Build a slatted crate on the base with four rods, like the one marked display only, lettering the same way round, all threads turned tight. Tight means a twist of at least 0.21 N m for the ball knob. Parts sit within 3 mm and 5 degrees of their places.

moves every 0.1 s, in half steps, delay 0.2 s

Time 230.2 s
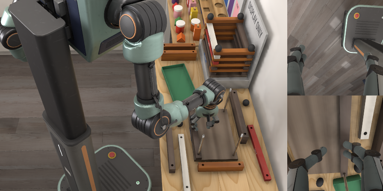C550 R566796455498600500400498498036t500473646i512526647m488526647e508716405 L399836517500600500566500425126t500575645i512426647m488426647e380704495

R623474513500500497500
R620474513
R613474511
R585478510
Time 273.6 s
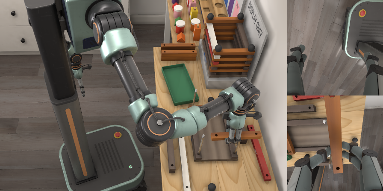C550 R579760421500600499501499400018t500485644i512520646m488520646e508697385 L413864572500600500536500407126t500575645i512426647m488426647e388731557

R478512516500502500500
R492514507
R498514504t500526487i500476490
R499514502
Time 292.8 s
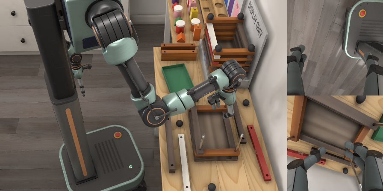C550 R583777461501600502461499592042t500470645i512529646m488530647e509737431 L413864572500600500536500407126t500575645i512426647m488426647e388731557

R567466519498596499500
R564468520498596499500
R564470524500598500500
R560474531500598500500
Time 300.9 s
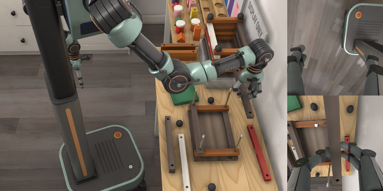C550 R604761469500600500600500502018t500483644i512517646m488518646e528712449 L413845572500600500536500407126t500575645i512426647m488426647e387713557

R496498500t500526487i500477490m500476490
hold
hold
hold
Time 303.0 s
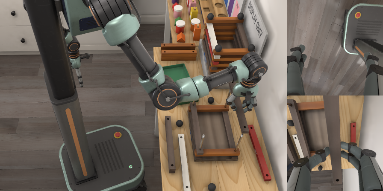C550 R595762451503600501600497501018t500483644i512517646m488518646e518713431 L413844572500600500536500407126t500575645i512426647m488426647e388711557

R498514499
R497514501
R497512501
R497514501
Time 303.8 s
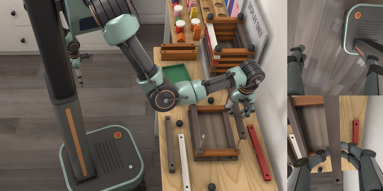C550 R594768449502600501600498501018t500483644i512517646m488518646e516713429 L413844572500600500536500407126t500575645i512426647m488426647e388711557

R500502500
hold
R497496501
R497500501
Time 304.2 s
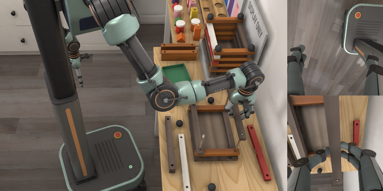C550 R594770449502600501600498501018t500483644i512517646m488518646e516714430 L413844572500600500536500407126t500575645i512426647m488426647e388711557

R497518501
R498540499
R498566499
R500584500
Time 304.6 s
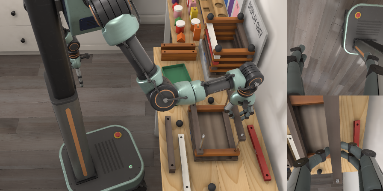C550 R594772449502600501600498501018t500483644i512517646m488517646e516714430 L413844572500600500536500407126t500575645i512426647m488426647e388711557

R499586502
R497578501
R497554501
R497532501
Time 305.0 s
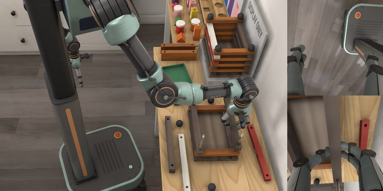C550 R594789449502600501600498501018t500483644i512517646m488517646e516715435 L413844572500600500536500407126t500575645i512426647m488426647e388711557

R498514499
hold
Rt500525488i500476489m500476489
hold
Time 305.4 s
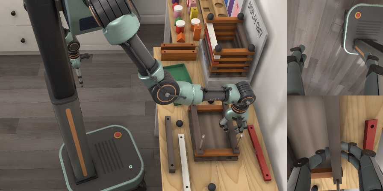C550 R594796449502600501600498501018t500483644i512517646m488517646e517715438 L413844572500600500536500407126t500575645i512426647m488426647e388711557

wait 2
Rt500514495i500488496m500487496
R500498500501500503500t500501500i500500501m500499500
R500498500500500500500t500499500i500501500m500501500
Rt500498500i500503500m500503500
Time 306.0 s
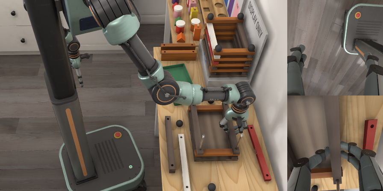C550 R594796449502600501600498501019t500482645i512517646m488518646e518715438 L413844572500600500536500407126t500575645i512426647m488426647e388711557

Rt500497499i500503499m500503499
R497494501t500494500i500507500m500507500
R495478502500498500500t500494500
R492460503500492500500
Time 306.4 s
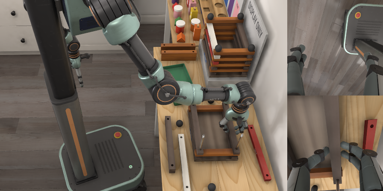C550 R594796449502600501600498501024t500479645i512520646m488520646e517715438 L413844572500600500536500407126t500575645i512426647m488426647e388711557

R481444510500478500500
R466432518500462500500
R449424528499442502500
R437422535499426502500
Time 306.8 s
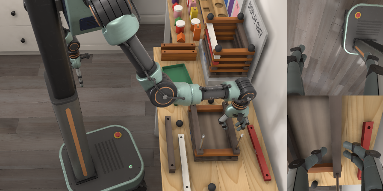C550 R593789450502600501600497507035t500473645i512526646m488526646e514716435 L413844572500600500536500407126t500575645i512426647m488426647e388711557

R432422539499418502500
R430422540499416502500
R436430537498424504500
R445438532498434504500
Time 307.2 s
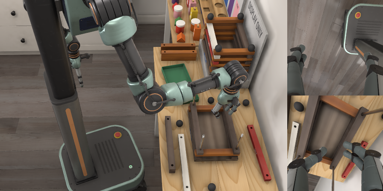C550 R581773457502600501584498553036t500473645i512526646m488526646e505719431 L413844572500600500536500407126t500575645i512426647m488426647e388711557

R458452525499450502500
R473468517499468502500
R487484507499484502500
R496494503
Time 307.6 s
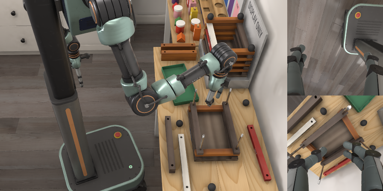C550 R570760463501600500551499586036t500473645i512526646m488526646e499721431 L413844572500600500536500407126t500575645i512426647m488426647e388711557

hold
hold
hold
hold
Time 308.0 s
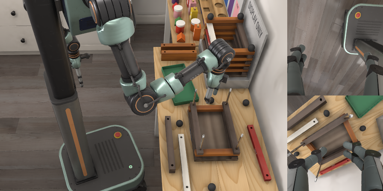C550 R568759464500600500545500590036t500473645i512526646m488526646e499721432 L413844572500600500536500407126t500575645i512426647m488426647e388711557

R499500502
hold
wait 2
B501502500
B502509500
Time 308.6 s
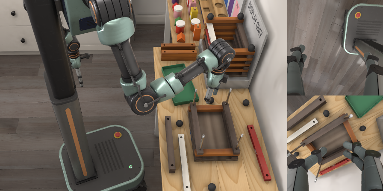C550 R568759465500600500545500589036t500473645i512526646m488526646e499721432 L413844572500600500536500407126t500575645i512426647m488426647e388711557

B504519500
B506529500
B509539500
B511547501
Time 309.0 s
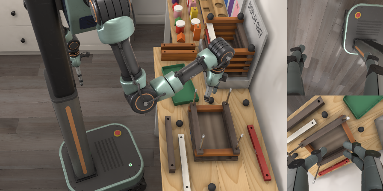C550 R568759468500600500545500589036t500473645i512526646m488526646e498721435 L412843576500600501536501407126t500575645i512426647m488426647e387711561

B513554501
B514560501
B515564500
B516569500
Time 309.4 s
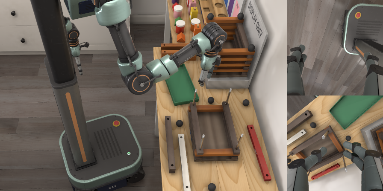C550 R565759490500600500545500589036t500473645i512526646m488526646e496721455 L409844598500600500536500407126t500575645i512426647m488426647e385711579

B516569500
B516569501
B516570501
B515565500
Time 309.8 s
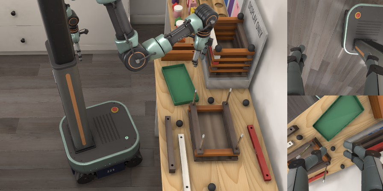C550 R561759519500600500545500589036t500473645i512526646m488526646e492721482 L405844626500600500536500407126t500575645i512426647m488426647e381711607

B514562500
B513557500
B512549501
B510542501
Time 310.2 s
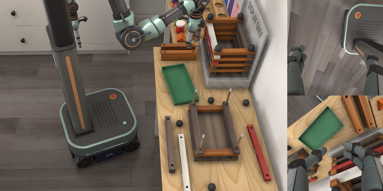C550 R557759547500600500544500590036t500473645i512526646m488526646e488721511 L401844654500600500536500407126t500575645i512426647m488426647e376711635

B508533500
B505523500
B503512500
hold
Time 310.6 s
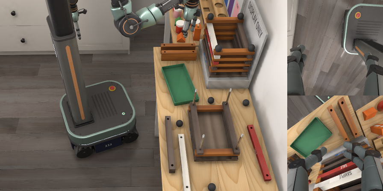C550 R554759564500600499544501590036t500473645i512526646m488526646e486721529 L399844671500600500536500407126t500575645i512426647m488426647e374711654

hold
hold
hold
hold
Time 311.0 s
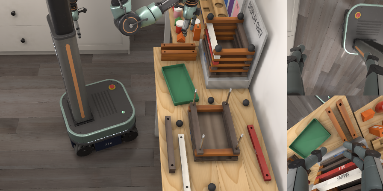C550 R554759565500600500544500590036t500473645i512526646m488526646e485721532 L399843672500600500536500407126t500575645i512426647m488426647e373711657

hold
hold
hold
hold
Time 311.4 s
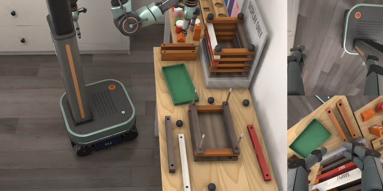C550 R554759565500600500544500590036t500473645i512526646m488526646e485721532 L399844672500600500536500407126t500575645i512426647m488426647e373711657

R492516503500492500500
R482536509500482500500
R472564515500470500500
R466582518500460500500
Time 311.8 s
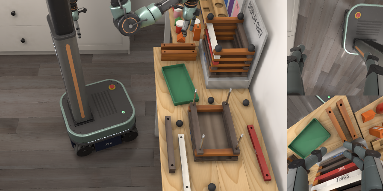C550 R553761565500600500541500591036t500473645i512526646m488526646e485722532 L399844672500600500536500407126t500575645i512426647m488426647e373711657

R460592520500456500500
R460588520500458500500
R470566514501468498500
R481546510501478498500
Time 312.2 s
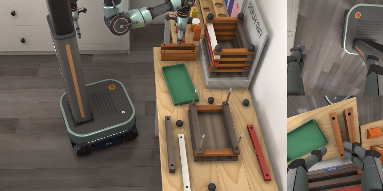C550 R547778569499600500515500599036t500473645i512526646m488526646e475725538 L399844672500600500536500407126t500575645i512426647m488426647e373711657

R491524504500488500500
R495512502500492500500
hold
hold
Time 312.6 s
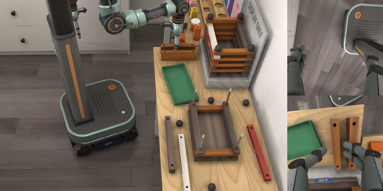C550 R543787571500600500500500600036t500473645i512526646m488526646e469726542 L399844672500600500536500407126t500575645i512426647m488426647e373711657

hold
R513506500
R528514499
R539520498
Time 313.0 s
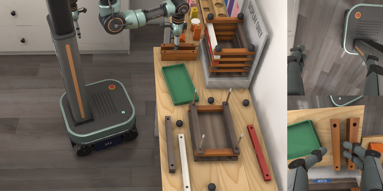C550 R543788571500600500499500600036t500473645i512526646m488526646e470726542 L398844672500600500536500407126t500575645i512426647m488426647e373711657

R541526499
R534532500
R521536500
R507534499
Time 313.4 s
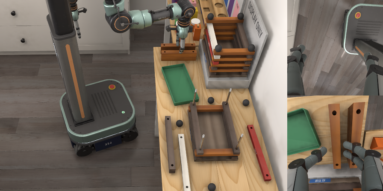C550 R551792571500600500499500600036t500473645i512526646m488526646e476726543 L399844672500600500536500407126t500575645i512426647m488426647e373711657

R501530498
R500518500
hold
hold
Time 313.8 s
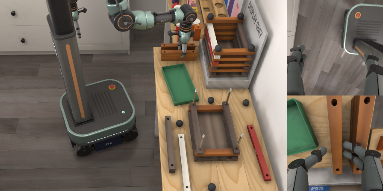C550 R553799571500600500499500600036t500473645i512526646m488526646e479725545 L399844672500600500536500407126t500575645i512426647m488426647e373711657

hold
Rt500504500i500495500m500495500
hold
Ri500495500m500495500
Rt500504500i500495500m500495500
